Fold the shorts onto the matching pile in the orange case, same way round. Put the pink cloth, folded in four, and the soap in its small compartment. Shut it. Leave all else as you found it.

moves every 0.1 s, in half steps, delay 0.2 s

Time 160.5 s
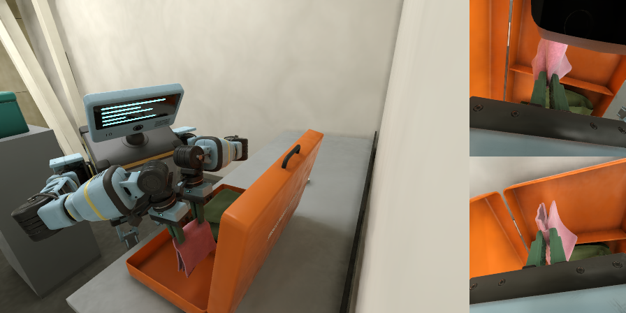C523 R450617382514599503414510551008e368584374 L462617402504599486415511551008e494585474

hold
hold
hold
hold
hold
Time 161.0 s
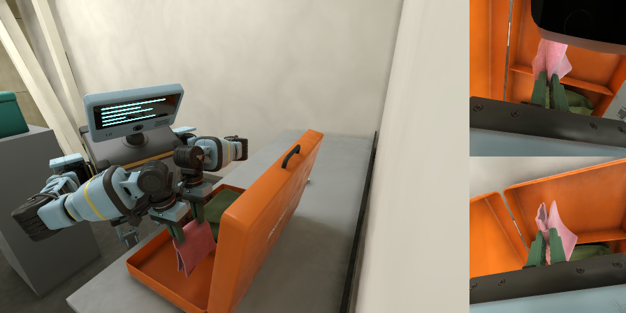C523 R450617382514599503414510551008e368584374 L462617402504599486415511551008e494585474

hold
hold
hold
R504500498498502496500 L504500498498502496500
R508500494495502493500 L508500494495502493500
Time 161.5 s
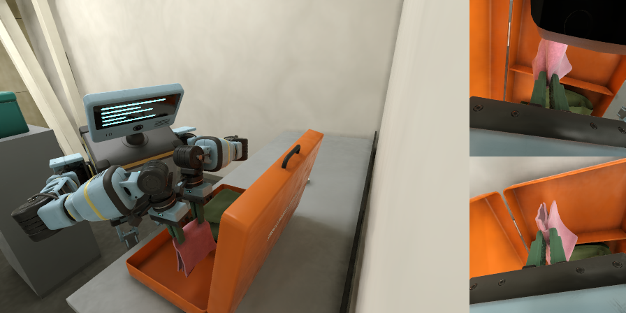C523 R450617382514599503414510551008e368584374 L462617402504599486415511551008e494585474

R510502490495500491500 L512502492495500491500
R515504491493500486500 L513504490493500489500
R516506490491502485500 L516506487491502485500
R517508488490502484500 L519508487490502484500
R519512487490502481500 L519510487488502483500
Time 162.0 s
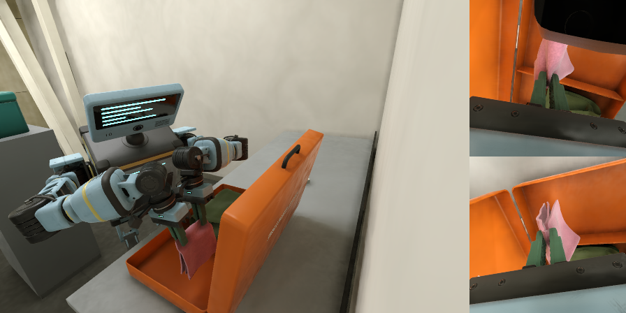C523 R454618380523597497416521551008e366585373 L465618399513597481417522551008e495585475

R519514487490502481500 L519512487490500481500
R517514488490500481500 L517516488488500480500
R517516488488500480500 L517516488488500480500
R517520488488500480500 L517520488488500483500
R518524491490500481500 L517524488488500483500
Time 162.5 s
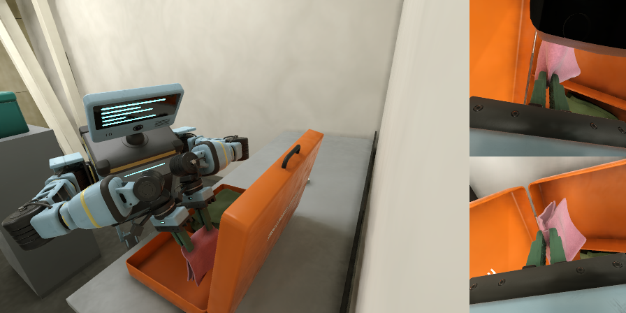C523 R459622376540591487422541548008e362589370 L471622396530591470422541548007e495585475

R516528490488500483500 L516528490490500481500
R515528491488500483500 L514528493488500483500
R511528493490500484500 L511528493490500484500
R509526495491500485500 L512526495493500486500
R508522496493500489500 L509522495493500489500
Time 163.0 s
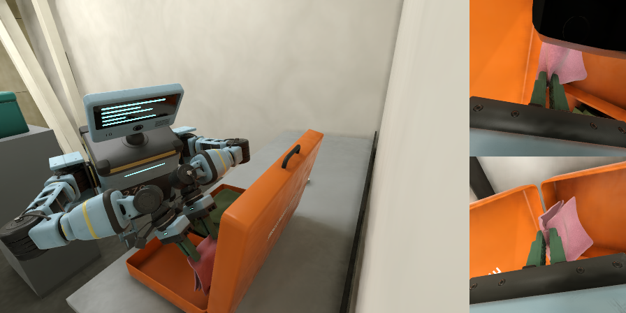C523 R463629374553582479430557543008e358596369 L475629393543582462430557543007e496589476

R505518497494498492500 L505518497494500492500e500500500
R504510498 L503510500497500495500e500500500
R501502498500500497500 L500502500
R500500500
hold
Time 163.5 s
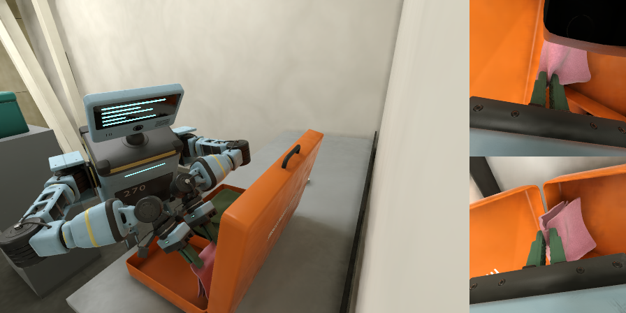C523 R464633373559577476434563541008e357600368 L476633392548577459434563540007e496590476

hold
hold
hold
hold
hold
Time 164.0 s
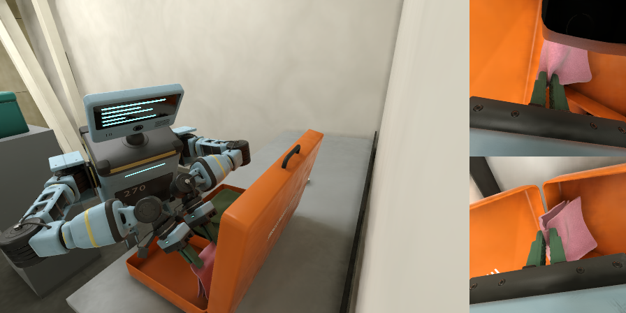C523 R464633373559577476434563541008e357600368 L476633392548577459434563540007e496590476

hold
hold
hold
R503506500 L503506500
R505514497 L504514498
R505520497 L505520497
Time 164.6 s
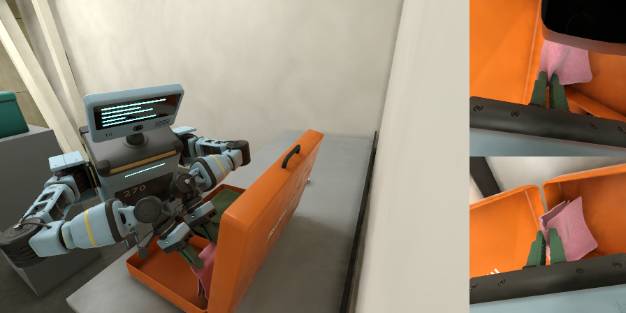C523 R464634373559577476434563541008e357600368 L476634392548577459434563540007e496591476

R503522500497500500500 L504522498
R499524502e502506501 L499524502
R493526505e496504499 L493526505
R485522509 L484522510
R477518512 L477518512
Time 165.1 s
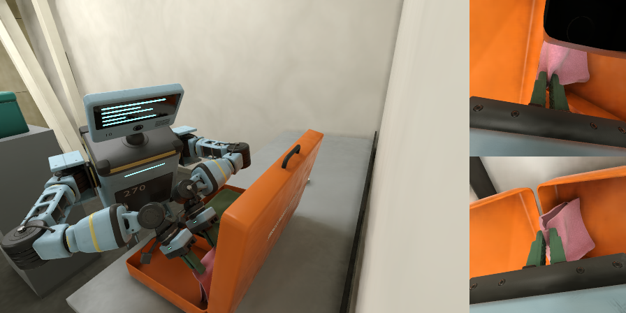C523 R465640373558577475434563540008e357602369 L476640392548577459434563540007e497594476

R473510514 L476510514
R474506515 L473506517
R474502515 L473504517
R475502518 L474502515e494494492
R474502515 L474502515
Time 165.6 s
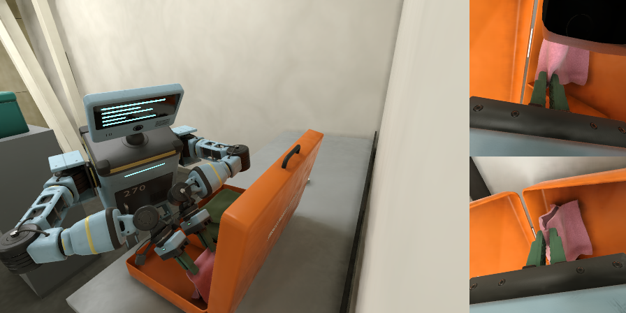C523 R458643377559577475434563540008e351604367 L470643397548577459434563540007e496596475

R476502514 L477500515
R481500513 L480500512
R485500509 L485500509
R491500505 L491500505
hold
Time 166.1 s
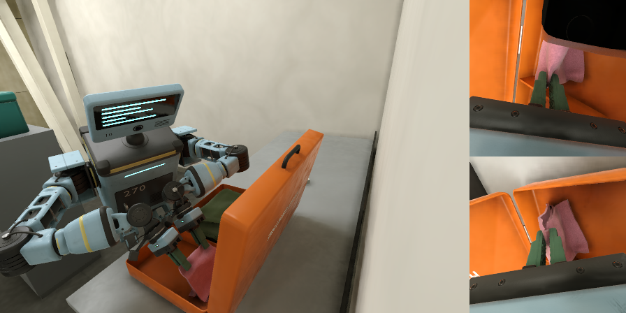C523 R452643381559577475434563540008e347605367 L464643400548577459434563540007e495595473

R500500500500500500500
hold
hold
R500490500500500500500 L500490500500502500500
R500482500502500501500 L500480500502502501500
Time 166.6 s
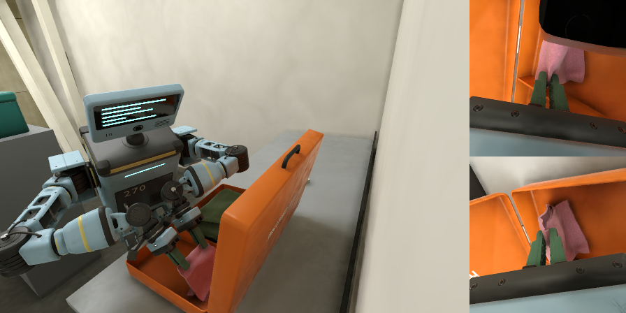C523 R451643381558577475434563540008e347605367 L463643400548577459434563540007e495596473

R500474503503500503500e501478498 L499474502503500503500
R499472502503500503500 L499472502503500503500
R497468500503500505500 L496470502503500505500
R496468502505500507500 L496468502503500505500
R496462505505500507500 L495464503505500507500
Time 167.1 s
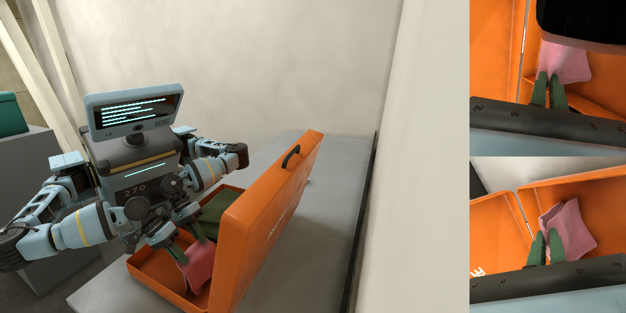C523 R451637381556580478432559542008e348600366 L463636401545580461432559543007e495592474

R491462505505500509500 L492462506506500508500
R484458510507500511500 L484458510507500511500
R476458514508500512500 L476458514507500514500
R470462517509500515500 L469462519509500515500
R465470520509500518500e499468502 L465470520510500516500e496478499
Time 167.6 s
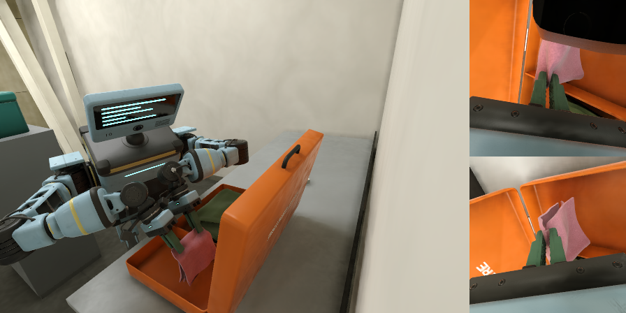C523 R447626384548586483427551545008e349593367 L459626403537586465427551546007e494587474

R462480524510500519500e499472502 L464480522512500517500e493474499
R461486525513500519500e499484502 L460488524512500517500e494472501
R458492525513500519500e497488500 L457492527512500520500e497486497
R456494526513500521500 L454492527513500521500e498500496
R453496529512500523500 L453496529515500523500e495508491
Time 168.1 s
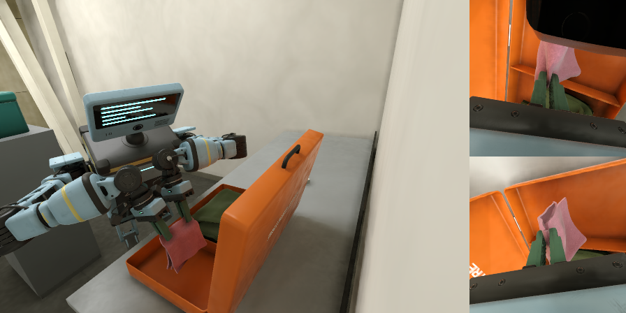C523 R437620390534594492420533549008e348587367 L449620410523594474420533550007e493581474

R452494530513500521500 L452494527513500521500e495506491
R449498531515500523500 L452498530513500521500e498510493
R453496529514500524500 L452498530513500521500
R455500530512500523500 L452500530515500523500
R455502530513500521500 L453502529514500524500
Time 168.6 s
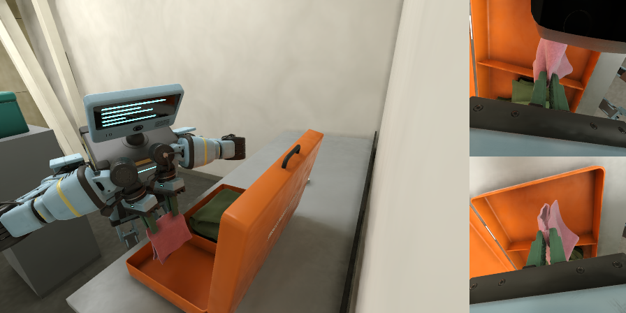C523 R423619398513599504415509552008e347585367 L435619418503599486416510553007e492584472

R453502529515500523500e492488501 L453502526512500523500e500512497
R454502527513500521500e489476504 L453502526513500521500e497516495
R454502527513500521500e486474501 L454504527515500520500e496524492
R456504526513500521500e486476501 L457504527512500520500e498530493
R458506525512500520500e486484501 L458504525512500520500e497526495
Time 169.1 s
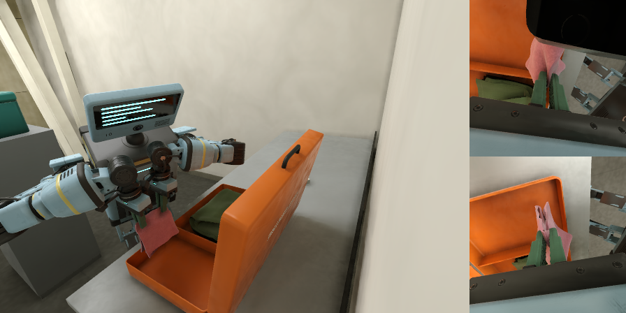C523 R411620406494599516416486552008e344581367 L422620426483599499416486552007e491589470

R457508527510500519500e487490500 L457508527512500520500
R454512527512500517500e486488501 L454512527510500519500
R457518527512500517500e490498500 L456518526512500517500
R464524522510500516500e497514497 L461524522510500516500
R470528517509500515500e498520496 L472528518507500514500
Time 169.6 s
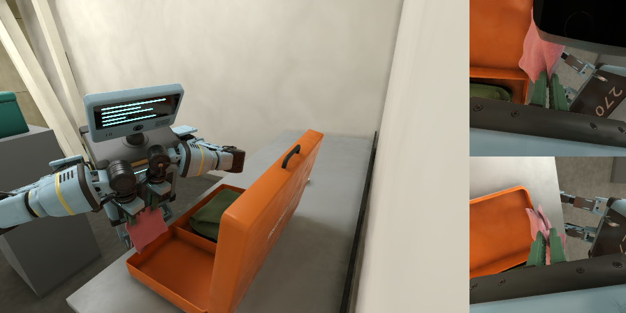C523 R398623414477594526420467549008e341578367 L410623433466594509420466550007e489596468

R480528512507500511500e500516497 L481528513507500511500
R488528508505500509500 L489526507505500509500
R493528505505500507500 L493530505505500507500e499544504
R496528502503500505500 L496530502503500505500e497540503
R496528502503500505500 L496526502503500505500e499528504
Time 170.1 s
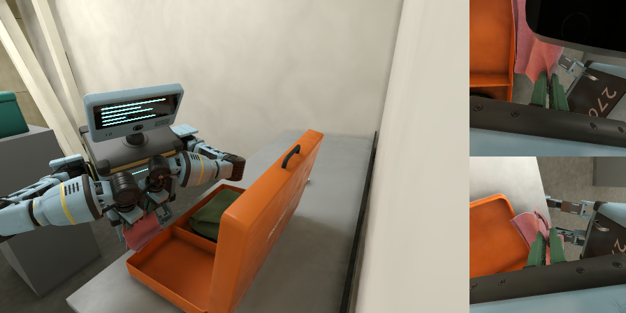C523 R393631417468589532423456547008e341583366 L405631436458590514424456548007e489606469

R499522502 L499522502e501520506
R500512500
L500504500
hold
hold
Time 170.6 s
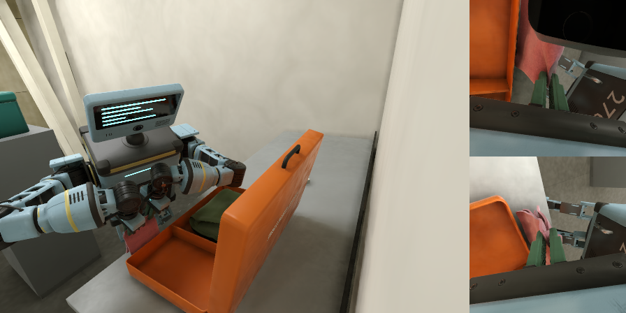C523 R393636417466588533424454546008e341586366 L405636436456588515425454547007e489611469

hold
hold
hold
hold
hold
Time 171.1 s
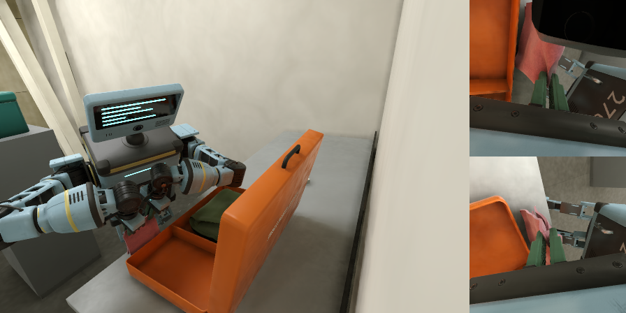C523 R393635417466588533424454546008e341586366 L405636436456588515425454547007e489611469

hold
R504502498500500503500 L504502498500500503500
R509506495 L508504494
R514508493 L512506492
R515508491502500501500 L515508491503500503500
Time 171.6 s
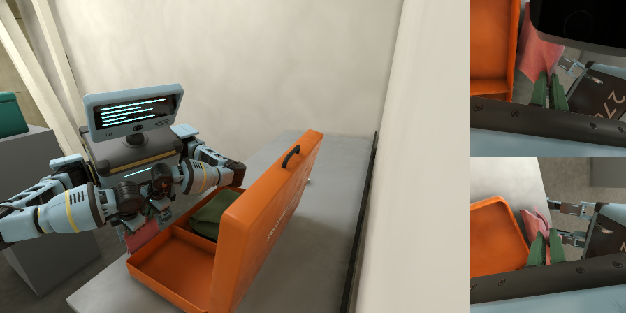C523 R394636416466588533425453547008e342586366 L406636436455588515425453547007e490611470

R516510490503500503500 L516510490
R517512488 L519512490
R519512487500500503500 L520512488502498501500
R521514487500498503500 L521512487502498504500
R524516486502500504500 L523514485502500504500
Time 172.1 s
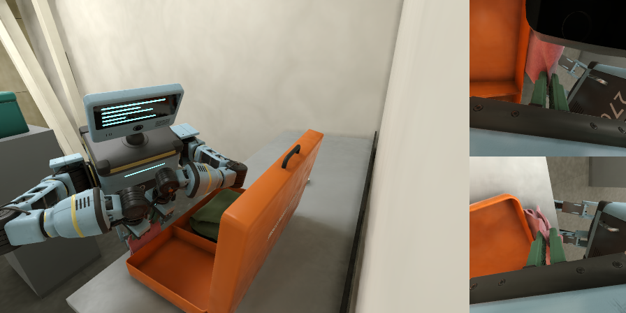C523 R399639413464587534426451546008e346588366 L410639433454587517425452546007e491613472

R524516486502500504500 L524516486
R523516485 L526518485502500501500
R526518485500500503500 L527518483502500504500
R527518483 L526518485
R527518483502500501500 L527518483502500501500
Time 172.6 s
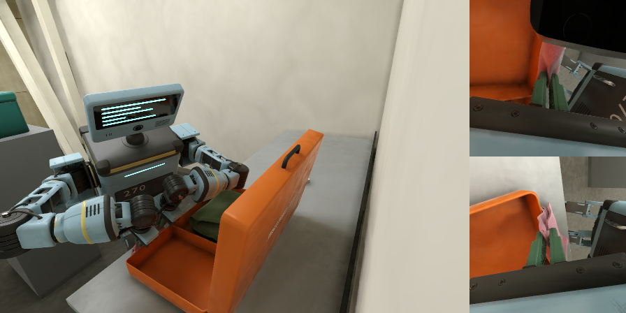C523 R405643409462586535427449545008e352591367 L417643429451585518427449545007e493616475

R527520483503500503500 L527520483502500501500
R527522483502500504500 L527522483502500504500
R528522484 L530522483
R527522483500500503500 L530522483503498503500
R525522482502500504500 L527522483503500503500
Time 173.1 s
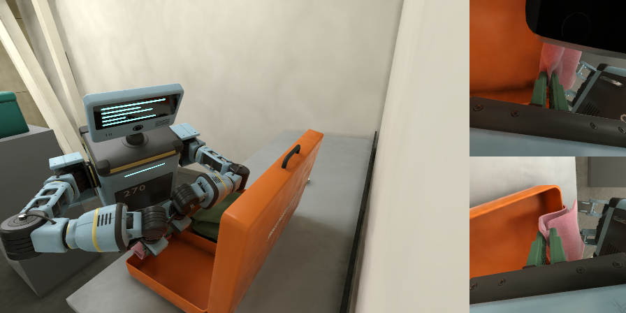C523 R413649405460584536428447544008e359594369 L425649424449584519428446544007e493619477

R527522483502500504500 L526522485500500503500
R528522484503500503500 L526522485500500503500
R526520485 L527522483502500504500
R526518485500500503500 L526520485
R526518485 L526516485e500496497
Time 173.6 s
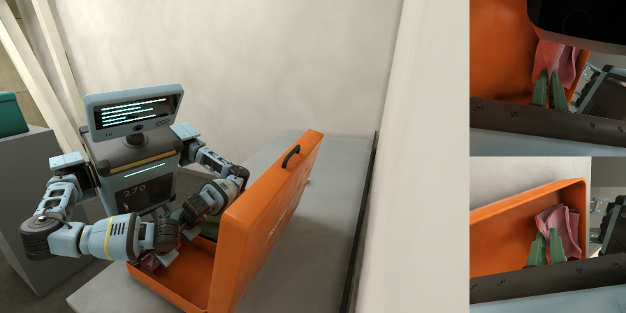C523 R420655400457582538429444543008e367599372 L432655419447582521430443543007e493622477

R526518485 L527516483
R526516485 L527514483
R524512483 L524514486
R523510485 L524510486
R521508487 L521508487
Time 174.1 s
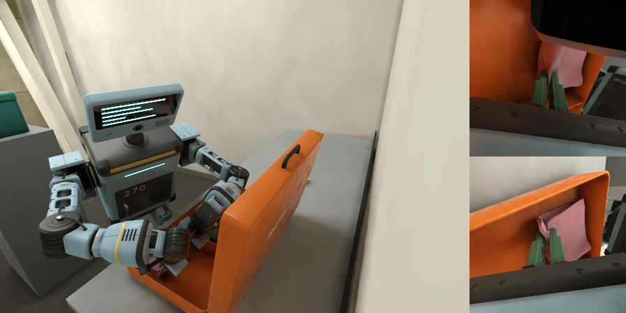C523 R428659395457582538430443543008e375601376 L439659415446582521430443543007e492622476

R521506487 L521506487
R520504488 L519504490
R518504491 L516504490
R515502491 L513504490
R512502492 L512502492
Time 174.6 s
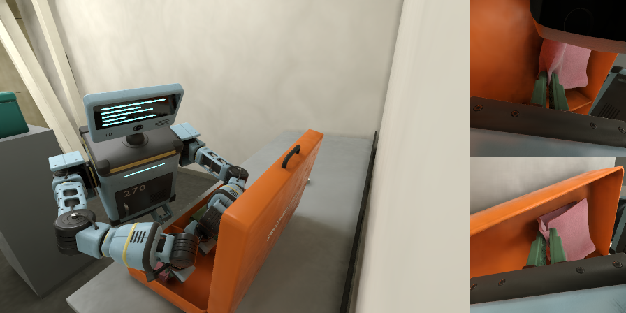C523 R433661392457582538430443543008e381603380 L445660412446582521430443543007e491621475

L508500496
hold
hold
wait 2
R501500498500500500504 L500502500500500500505
L500500500
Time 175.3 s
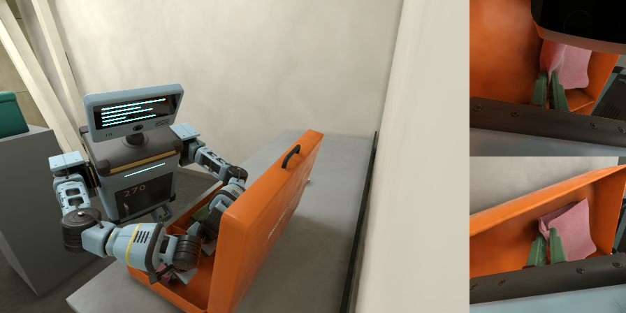C523 R435661391457582538430443543008e383603382 L447661411446582521430443543007e491621474

R502498501
R502498501500500500497
hold
hold
R500500500500500500509 L501500498500500500508
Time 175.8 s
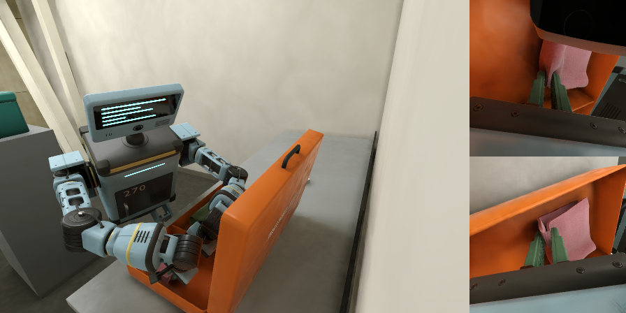C523 R435661391457582538430443543010e383603382 L447661411446582521430443543012e491621474

hold
R500498500500500500515 L501498498501500498508
R501496498 L501496498
R504494498500500500505 L503496500500500500505
R504494498 L504496498
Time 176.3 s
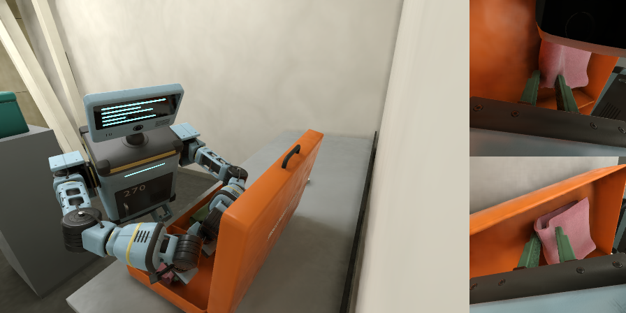C523 R435660391457582538430443543027e383603382 L447660410447582521430443543027e490620474

R504494498 L504494498
R507492495500500497500 L507492495
R511490493500500497503 L511490493500500497503
R516486490498500499500 L516486490498500496500
R520482488497500497500 L519484487498500496500
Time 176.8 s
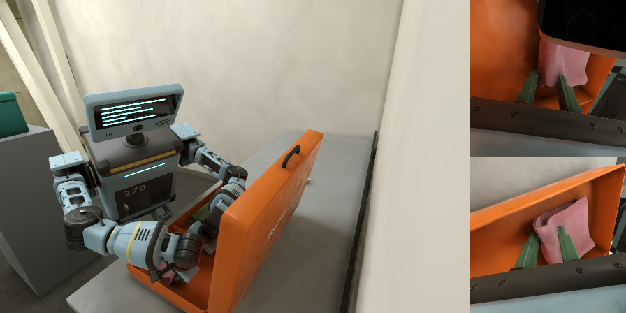C523 R437658390458583538429444543035e385601383 L448659410447582521430443543035e490619473

R523480488497500495500 L521480487498500496500
R517478488497500495503 L519476490497500495503
R510474490495500493500 L514472496495500493500
R505470494492500491500 L510470500493500489500e513472506
R502466491489500485500 L507466504490500484500
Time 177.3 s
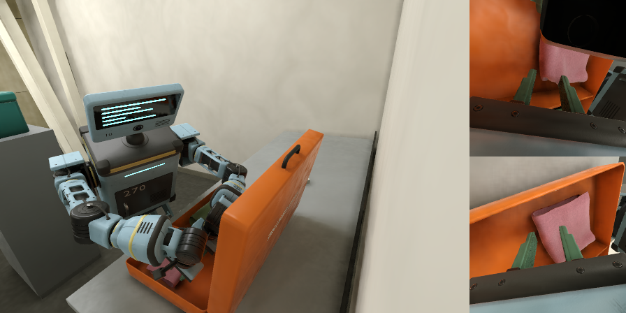C523 R442653387461585536427448544038e388598385 L453653407451585519427448544038e491614472

R500462490487500481504 L506462505490502481504
R498460490485498480500 L508462506489502478500
R498460490485498480503 L508462506491500477503
R496462489487500481500 L509464508492500478500
R495466488490498484500 L509466508492500481500
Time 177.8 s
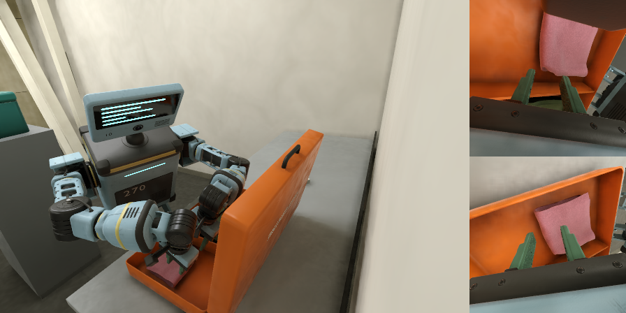C523 R442643385474594524420466549045e377589378 L456643408466593511420465549045e495606475

R492470488493494486500 L508470512494500485500
R488472493495490488504 L510472516496498486504
R482474493495486488500 L512474517497496487500
R478476492495482488503 L512476520497496487503
R474476491493478489500 L512476523497494487500e515474520
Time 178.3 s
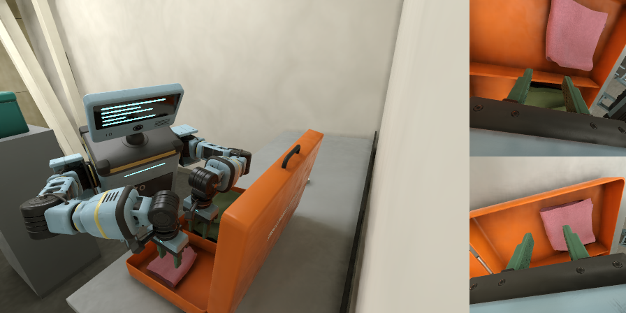C523 R439634382487598515414482547049e367583374 L458634411482598505415482549049e498599477

R471476494494474492500 L512478526498494490500e517468524
R470480496495472493500 L511480527499494492500e513470521
R470482496495472493504 L511482527499492492504
R467484496495470493500 L512482526499492492500e512474523
R467484496495470493500 L512484526498492493500e512466526
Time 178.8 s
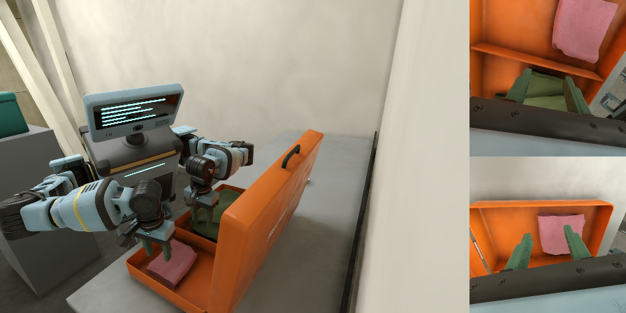C523 R431628380494600507404492526056e357580370 L461628418492600501411492545056e502592483

R468486497497472495500 L511486527499492494500e512476526
R470490499497474495503e464492494 L510490526501492496503e511484522
R473490498498474496500 L509490523501492496500e507490516
R474492497497476497500 L509492520501494496500
R477494497497480497500 L509494518500496497500
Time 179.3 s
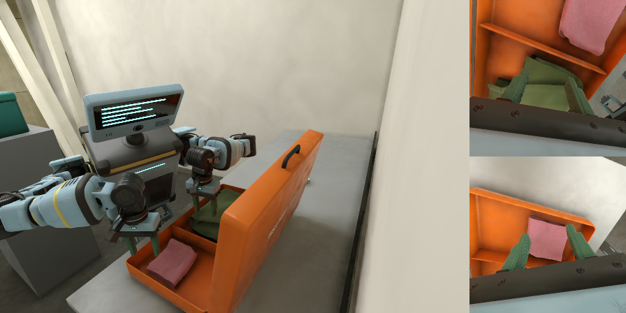C523 R423624379499600502400499499059e346578368 L464625425498600500407498538059e505586489

R483494499498484499500 L506494515500496497500
R490498500500492500500 L502496510
R497500500500498500500
R500500500
hold
